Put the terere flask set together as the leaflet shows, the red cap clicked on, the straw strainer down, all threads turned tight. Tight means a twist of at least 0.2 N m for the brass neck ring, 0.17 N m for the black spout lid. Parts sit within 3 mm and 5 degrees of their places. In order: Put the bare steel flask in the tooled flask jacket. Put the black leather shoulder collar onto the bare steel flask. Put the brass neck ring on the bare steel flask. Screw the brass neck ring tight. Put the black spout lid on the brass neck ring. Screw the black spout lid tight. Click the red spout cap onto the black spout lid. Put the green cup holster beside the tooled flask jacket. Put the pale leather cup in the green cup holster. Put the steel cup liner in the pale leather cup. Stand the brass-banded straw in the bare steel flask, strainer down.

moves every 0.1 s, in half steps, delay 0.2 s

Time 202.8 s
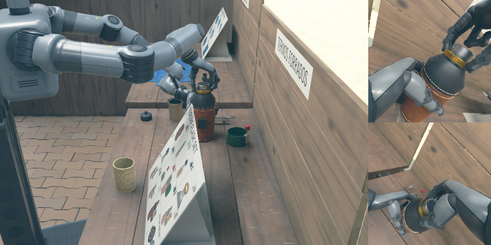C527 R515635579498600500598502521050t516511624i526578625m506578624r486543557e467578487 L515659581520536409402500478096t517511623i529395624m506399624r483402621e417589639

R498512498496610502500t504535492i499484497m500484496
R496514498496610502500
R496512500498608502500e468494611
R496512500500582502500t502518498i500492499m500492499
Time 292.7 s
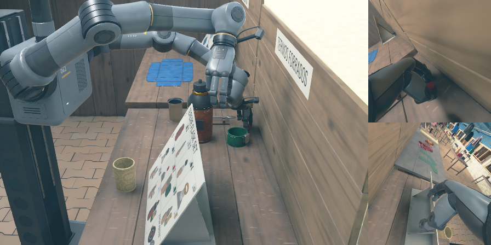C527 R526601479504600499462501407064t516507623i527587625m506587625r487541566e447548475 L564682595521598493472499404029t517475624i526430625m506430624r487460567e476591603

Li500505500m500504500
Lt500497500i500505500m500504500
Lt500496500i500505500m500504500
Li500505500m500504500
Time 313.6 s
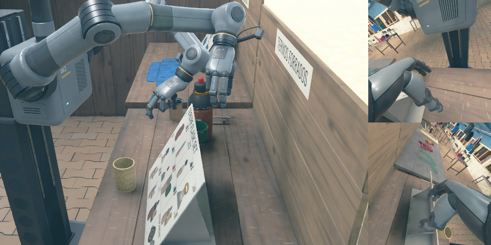C527 R526601479504600499462501407064t516507623i527587625m506587625r487541566e447549475 L476637536484597517575501567087t517505624i528402625m506401625r487460567e468567616

L452524421504432516500
R500500500 L462536419502432516500
L474546417502432516500
L480552418500432516500
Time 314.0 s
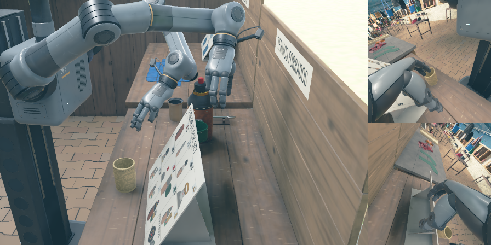C527 R525601479504600499462501407064t516507623i527587625m506587625r487541566e447549475 L463640520467594511534501594087t517505624i528402625m506401625r487460567e468565615

L482556416500432516500
L483552422498438514500
L489534452498460508500
hold
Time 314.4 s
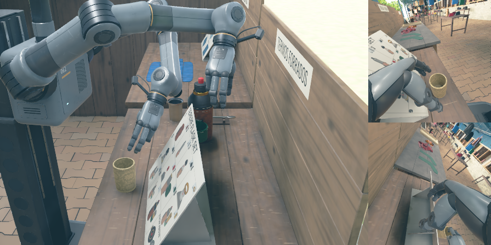C527 R526601479504600499462501407064t516507623i527587625m506587625r487541566e447549475 L458650502454589492484500599087t517505624i528402625m506401625r487460567e472569607

hold
hold
hold
hold
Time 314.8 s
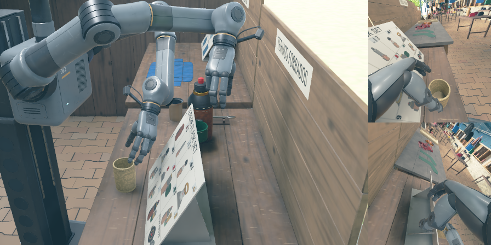C527 R525601479504600499462501407064t516507623i527587625m506587625r487541566e447549475 L457654495453587484467500594087t517505624i528402625m506401625r487460567e473570603

L500502496
hold
L500500498
hold
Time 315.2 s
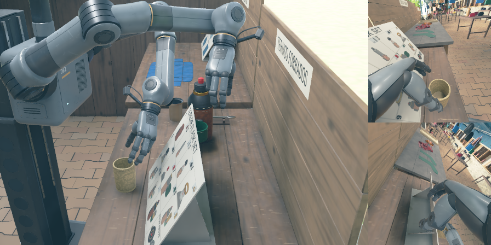C527 R525601479504600499462501407064t516507623i527587625m506587625r487541566e447549475 L457654495454587484467500594087t517505624i528402625m506401625r487460567e473571603

hold
L492520496
L484538494500498500500
L480544494
L480538494
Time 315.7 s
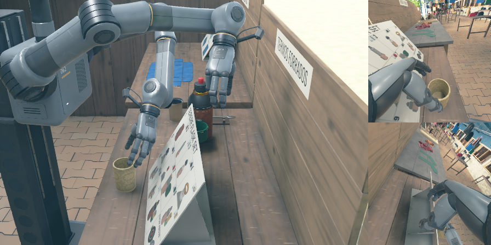C527 R525601479504600499462501407064t516507623i527587625m506587625r487541566e447549475 L455658494454587483467500594087t517505624i528402625m506401625r487460567e474573601

L480534494
L482532494
L488520496
hold
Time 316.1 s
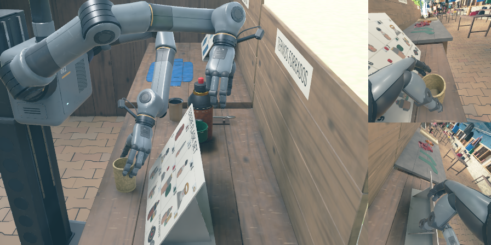C527 R525601479504600499462501407064t516507623i527587625m506587625r487541566e447549475 L452666493454587483466500594087t517505624i528402625m506401625r487460567e475578599

hold
Lt500497500i500501500m500503500
Lt500495500i500503500m500505500
hold
Lt500496500i500503500m500505500
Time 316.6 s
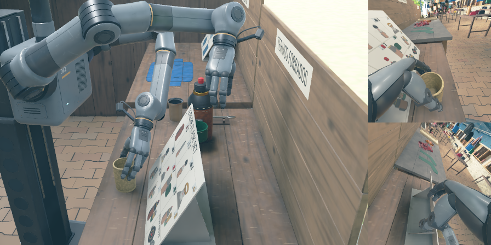C527 R525601479504600499462501407064t516507623i527587625m506587625r487541566e447549475 L451667493454587483466500594084t517504624i528403625m506403625r487460567e476580598

Lt500496500i500503500m500505500
Lt500496500m500505500
Lt500496500i500502500m500505500
Lt500496500i500502500m500505500
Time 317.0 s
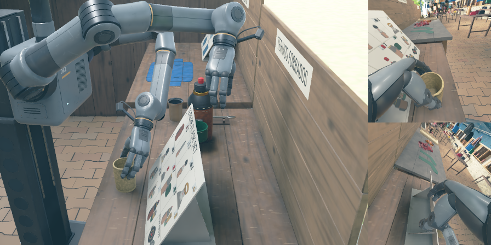C527 R525601479504600499462501407064t516507623i527587625m506587625r487541566e447549475 L451667493454587483466500594074t517498624i528407625m506409625r487460567e476580598

Lt500496500i500503500m500505500
Lt500501500m500500499
Li500502500m500499500
L500500500i500503500
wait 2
Li500503500
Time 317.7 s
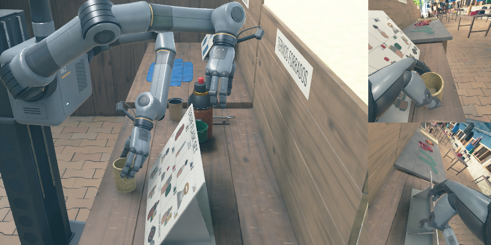C527 R525601479504600499462501407064t516507623i527587625m506587625r487541566e447549475 L451667493454587483466500594068t517497624i527414625m506412625r487460567e476580598

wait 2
Lt500493501i500501500m500503500r500500499
Lt501480500i500507500m500510499r500500497
Lt501468497i499514499m500515498
Lt502467496i499516499m500516497r500500497
Lt502467495i499517498m500517496r500500497
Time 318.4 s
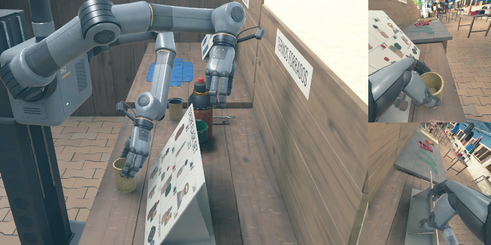C527 R525601479504600499462501407064t516507623i527587625m506587625r487541566e447549475 L451667493454587483466500594064t517494624i527414625m506413625r487460565e476580598

Lr500500497
Lm500517497r500500497
Lr500500497
hold
Lr500499498
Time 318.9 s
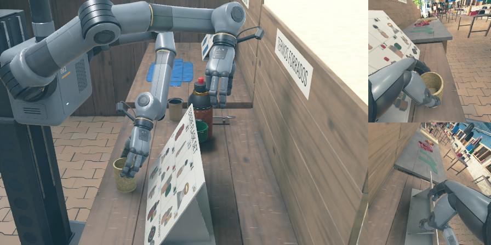C527 R525601479504600499462501407064t516507623i527587625m506587625r487541566e447549475 L451667493454587483466500594062t517493624i527415625m506414624r487460561e476580598

hold
L500500502
Lr500499499
hold
hold
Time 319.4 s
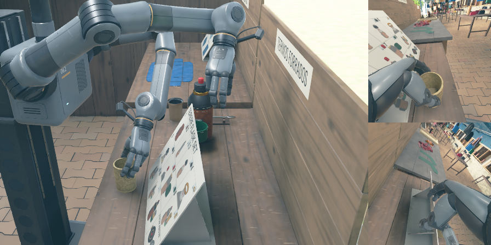C527 R525601479504600499462501407064t516507623i527587625m506587625r487541566e447549475 L451667493454587483466500594062t517493624i527415625m506414624r487459558e476580598

L502470504500502500500
L504440510500504500500
L509420532502514500500
L515412556502526500500
L521406570502532502500
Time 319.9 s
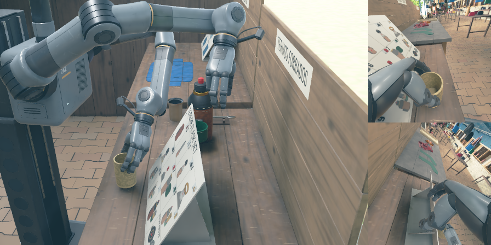C527 R526601479504600499462501407064t516507623i527587625m506587625r487541566e447549475 L451661494454587484468500595062t516493624i527415625m506414624r487458557e475575600

L523406576502536502500
L527410579502536502500
L533420579504536502500
L544436579504536502500
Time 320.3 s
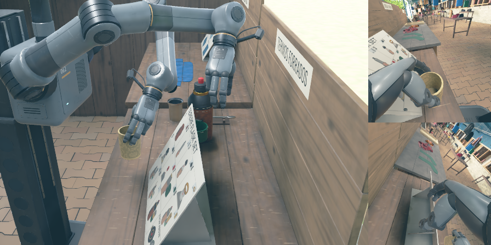C527 R526601479504600499462501407064t516507623i527587625m506587625r487541566e447549475 L455642508451587495489499599062t516493624i527415625m506414624r487458557e468563613

L560454581504536502500
L574476581504536502500
L586494582504538502500
L595508574504538502500
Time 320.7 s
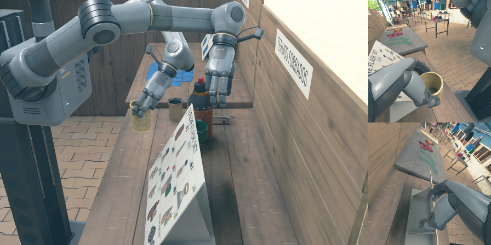C527 R525601479504600499462501407064t516507623i527587625m506587625r487541566e447549475 L464627525451587509514498599062t516493624i527415625m506414624r487458557e462559621

L599518564504536502500
L603530550504536502500
L607538538504536500500
L609544528504536500500t504467495r500499499
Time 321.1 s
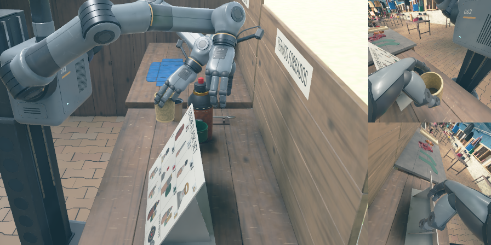C527 R525601479504600499462501407064t516507623i527587625m506587625r487541566e447548475 L483628542455586523540496592062t516493624i527415625m506414624r487458557e467564617

L604546522504534500500
L564530511502522500500e519544424
L522512504
L502500502
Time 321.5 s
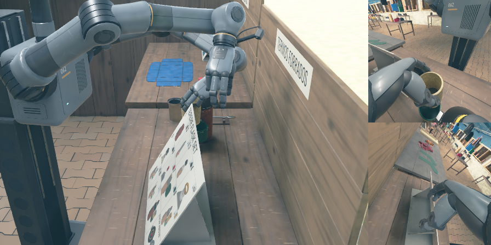C527 R526601479504600499462501407064t516507623i527587625m506587625r487541566e447549475 L508637549462585537564495577062t517493624i527415625m506414624r486457556e476579596

hold
hold
L502508500
L500516500
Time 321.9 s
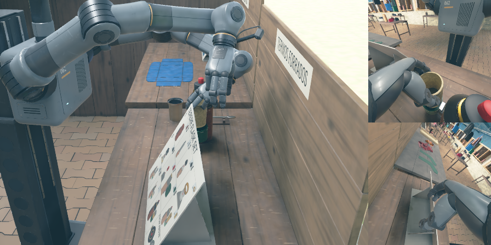C527 R525601479504600499462501407064t516507623i527587625m506587625r487541566e447549475 L509637550464585537565495576062t517493624i527415625m506414624r486457556e476579595

L498522502500500498500
L498526504
L498536504502500498500
L498546504502500496500
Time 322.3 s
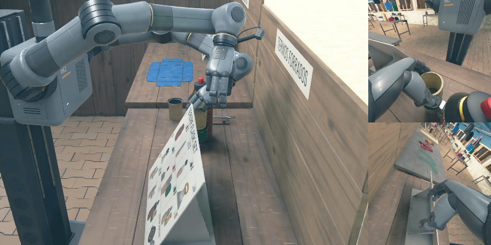C527 R526601479504600499462501407064t516507623i527587625m506587625r487541566e447549475 L510640550464585538565494576062t517493624i527415625m506414624r486457556e476580595

L498542502
L498530504
L500514502
hold
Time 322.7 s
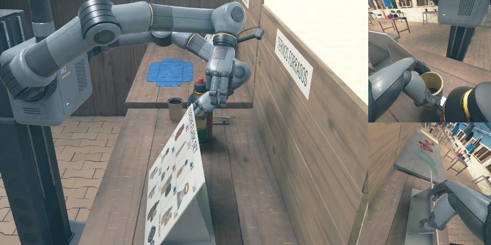C527 R526601479504600499462501407064t516507623i527587625m506587625r487541566e447549475 L509649551466586538565492576062t517493624i527415625m506414624r486457556e477583595

hold
L500502504
R500500502 Lt502474497i499513499m500514498
Lt501490500i500505500m500505500
Lt500501500i500499500m500499500
Lt500501500i500499500
Lt500502500i500499500m500499500
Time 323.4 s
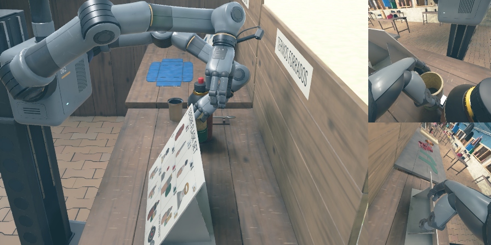C527 R525601479504600499462501407064t516507623i527587625m506587625r487541566e447549475 L509650551466586538565492576064t517494624i527414625m506413625r486457556e477584595

Lt500502500i500498500m500499500
Lt500505500i501494500m500495500r500501501
Lt500507500i501491500m500491500r500501505
L500500498r500503506
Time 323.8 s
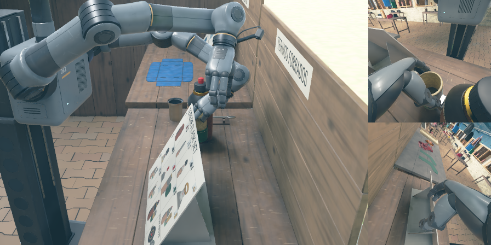C527 R525601480504600499462501407064t516507623i527587625m506587625r487541566e447549475 L509651551466586538565492576069t517496624i527412625m506410624r486457556e477584595

R500500498 Lm500497500r500502507
R500496494 L500496498r500501505
R495474464 L508476490r500500504
R487446430 L516452480
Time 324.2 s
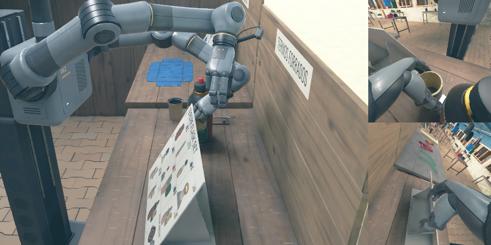C527 R526601479504600499462501407064t516507623i527587625m506587625r487541566e447549475 L509651551466586538565492576083t517503624i528404625m506402624r487460563e477584595

R484432410 L514440476
R484432410e473476463 L504438480
R491456444e482484482 L476444498
R498484482e492496494 L444448517
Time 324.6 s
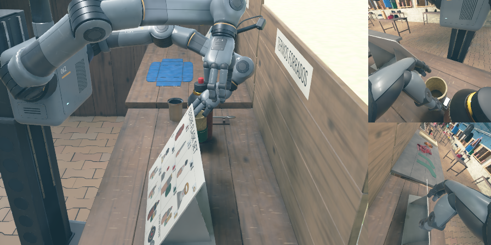C527 R523588462503600500462501408064t516507623i527587625m506587625r487540566e441544466 L512639547466586538565492576083t517503624i528404625m506403625r487460566e477581591

L421450535
R500498506 L415448546e462430589
L419446554e454438587
L431444565
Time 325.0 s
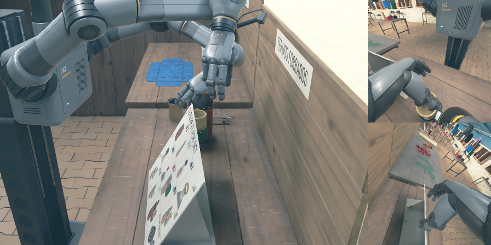C527 R522586460503600499462501408064t516507623i527587625m506587625r487541566e441543466 L500630551466586538565492576083t517503624i528404625m506403625r487460566e473570602

R498502498 L447444577
L462444587
L478446596
L494448600
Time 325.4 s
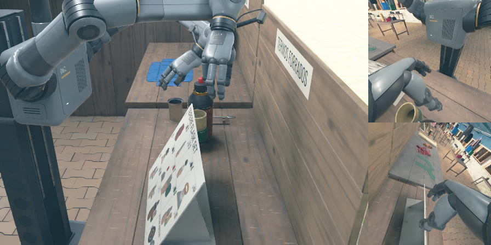C527 R522586460503600499462501408064t516507623i527587625m506587625r487540566e441543466 L485616568466586538565492576083t517503624i528404625m506403625r487460566e459558625

L510452602
L518456598e469496529
R502500500 L515470566
L506488526
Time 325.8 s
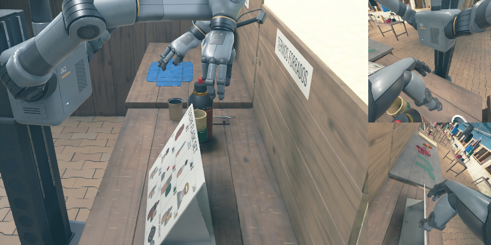C527 R522586460503600499462501408064t516507623i527587625m506587625r487541566e441543466 L485607587466586537564493576083t517503624i528404625m506403625r487460566e452558634

hold
L500500498502502500500
hold
hold
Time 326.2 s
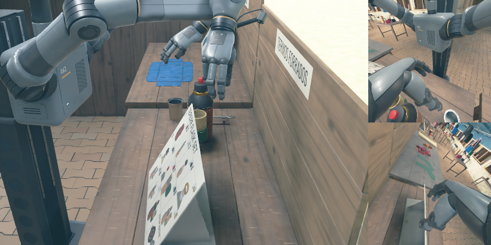C527 R522586460503600499462501408064t516507623i527587625m506587625r487540566e441544466 L487605593466586538565493576083t517503624i528404625m506403625r487460566e450557636

R500504502502496500500
R504514504506488500500
R510530508510478498500
R516544516516466498500
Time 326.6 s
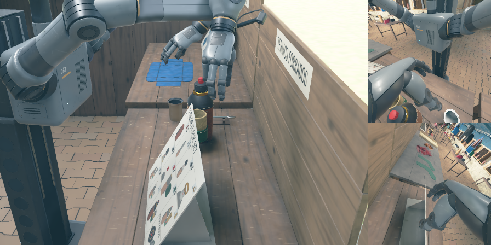C527 R523587460503600501464502407064t516507623i527587625m506587625r487540566e441544465 L487605593466586538565492575083t517503624i528404625m506403625r487460566e450557636

R517552526524452496500e489512448
R517554540528442493500e483518434
R513548554530432487500e475522428
R507534568530424479500e467524423
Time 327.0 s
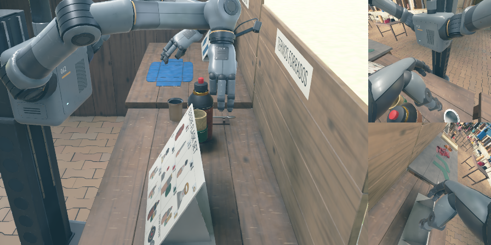C527 R526597465502599516493516402064t516507623i527587625m506587625r487541566e439545458 L487605593466586538565493576083t517503624i528404625m506403625r487460566e450557636

R495516578531420473500e460526421
R480496580529422467500e449526423
R465482573523426462500e441526427
R453472565517432460500
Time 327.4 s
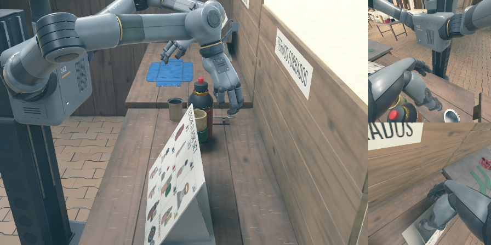C527 R527604481501593538549533419064t516507623i527587625m506587625r487541566e432550443 L487605593466586538565493576083t517503624i528404625m506403625r487460566e450557636

R443466559515438460500
R437464557513444460500
R435466551509450462500
R439468543505458468500
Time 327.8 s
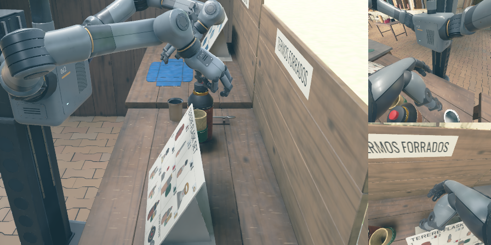C527 R517598495504586550588520458064t516507623i527587625m506587625r487540566e419555429 L487605593466586538565493576083t517503624i528404625m506403625r487460566e450557636

R449476535502468474500
R464484525502476482500
R478490516502486490500
hold
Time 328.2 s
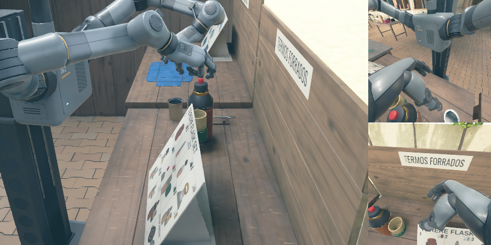C527 R505592505508584554599500485064t516507623i527587625m506587625r487540566e408558422 L486605593466586538565492576083t517503624i528404625m506403625r487460566e450557636

hold
hold
R488508510506476498500t500495500i500505500m500505500
R474518521512452494500t500489500i501510500m500510500
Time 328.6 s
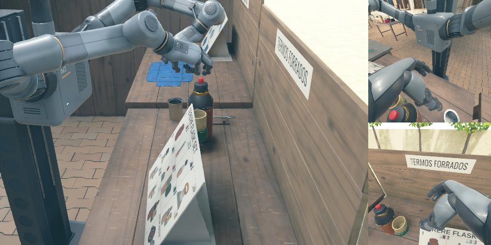C527 R503591506508583555599497489064t516507623i527587625m506587625r487540566e406559421 L487605593466586538565492575083t517503624i528404625m506403625r487460566e450557636

R467528537514454494500
R463538553512466496500m500506500
R455548571508478498500m500502500
R450556583504486498500
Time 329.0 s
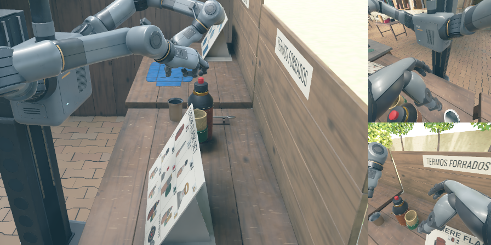C527 R496597514492578563598494519084t516496623i528597625m506597625r487540566e407562419 L487604593466586538565492575083t517503624i528404625m506403625r487460566e450557636

R448560587502490500500
R446560587502490502500
R446560587504490500500
R448560587504492500500
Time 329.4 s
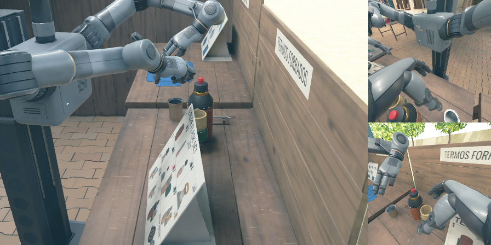C527 R487608530488577563596493527085t516496623i528597625m506597625r487540566e412563421 L486605593466586538565492575083t517503624i528404625m506403625r487460566e450557636

R448560587504492500500
R448558589504492500500
R450558589504492500500
R452558587504492500500
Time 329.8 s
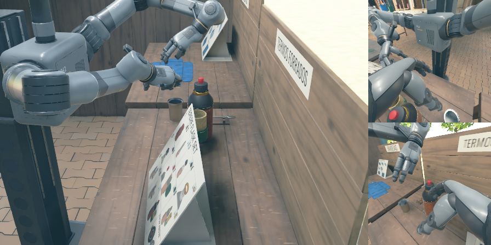C527 R475621549483575564594493533085t516496623i528597625m506597625r487540566e427574425 L487605593466586538565492575083t517503624i528404625m506403625r487460566e450557636

R460558587504492500500e565584563 Le500498500
R474556588502494498500e559576573
R496554586502496498500e550566579
R518552586502496500500
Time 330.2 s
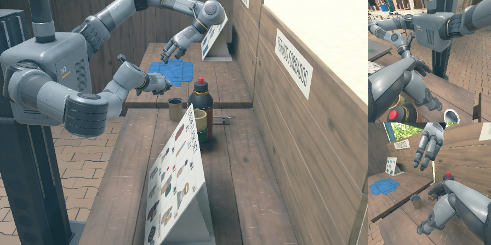C527 R465633569480574564592492539085t516496623i528597625m506597625r487540566e443593436 L487604593466586538565492575083t517503624i528404625m506403625r487460566e450557636

R542550587
R558548585
R566546585500502500500
R568546585e518524592
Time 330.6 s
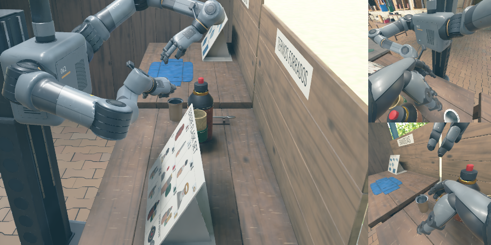C527 R470645588478573564591491541085t516496623i528597625m506597625r487541566e452605454 L487605593466586538565492575083t517503624i528404625m506403625r487460566e450557636

R570546585e512520594
R567544577e506518592
R541526547e501512556
R518506514e498506516
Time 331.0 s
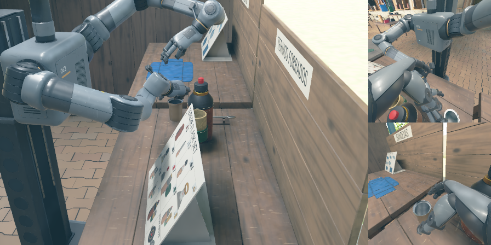C527 R484655607478573564591492541085t516496623i528597625m506597625r487541566e457611474 L487605593466586538565492575083t517503624i528404625m506403625r487460566e450557636

Re498504500
hold
hold
hold
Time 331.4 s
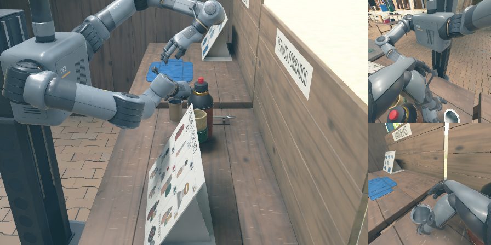C527 R488657611478574564591491541085t516496623i528597625m506597625r487541566e457612482 L487604593466586538565492575083t517503624i528404625m506403625r487460566e450557636

hold
R502500500
hold
hold
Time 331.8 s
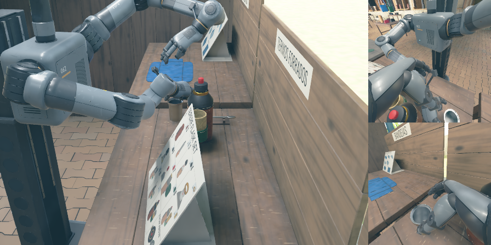C527 R488657611479574564591491541085t516496623i528597625m506597625r487541566e457612482 L487605593466586538565492575083t517503624i528404625m506403625r487460566e450557636

hold
R494514512
R490526522502500502500
R490530526
R492526524
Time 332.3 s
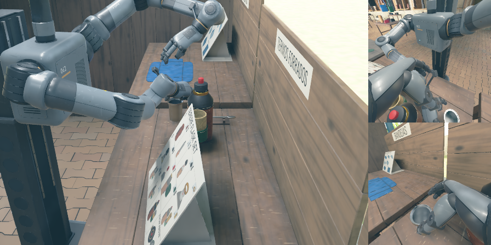C527 R488658612479574564591491541085t516496623i528597625m506597625r487541566e457613483 L487605593466586538565492575083t517503624i528404625m506403625r487460566e450557636

R492526522
R494524518
R494516512
hold
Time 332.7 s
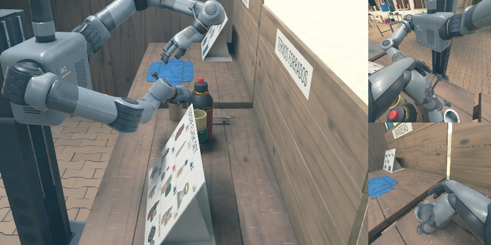C527 R486664617478573565591491541085t516496623i528597625m506597625r487541566e454619488 L487605593466586538565492575083t517503624i528404625m506403625r487460566e450557636

hold
Rt500504500i500496500m500497500
Rt500507500i499494500m500495500
Ri499494500m500495500
Rt500506500i499494500m500495500
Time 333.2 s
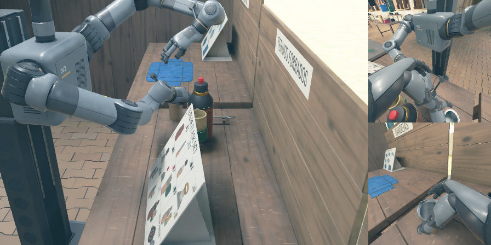C527 R485666619478573565591491541083t516496623i528596625m506597625r487541566e453621490 L487605593466586538565492575083t517503624i528404625m506403625r487460566e450557636

Rt500506500i499494500m500495500
Rt500506500i499494500m500495500
Rt500506500i499494500m500495500
Rt500500501i499495500m500500499
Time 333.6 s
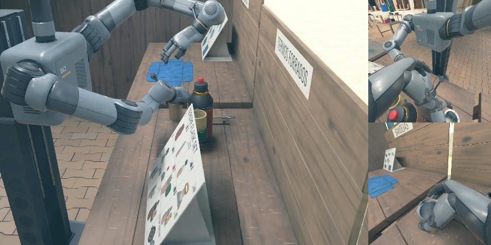C527 R485666619478573565591491541068t517504623i527588625m506590625r487541566e453621490 L487605593466586538565492575083t517503624i528404625m506403625r487460566e450557636

Ri499495500
Ri500495500
Rt500499500i500495500m500500501
Rt500498500i500495500
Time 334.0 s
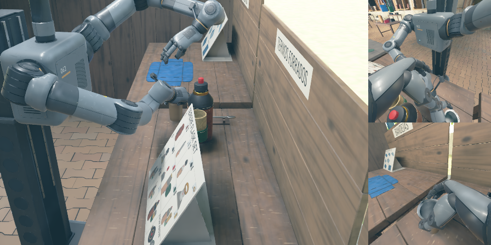C527 R485666619478573565591491541064t516505624i527581625m506589624r487541566e453621490 L487605593466586538565492575083t517503624i528404625m506403625r487460566e450557636

Ri500495500
R500500500t500502500i500499500m500498500
Rt501510500i500497499m500495499r500500498
Rt501516500i500494499m500492499r500500497
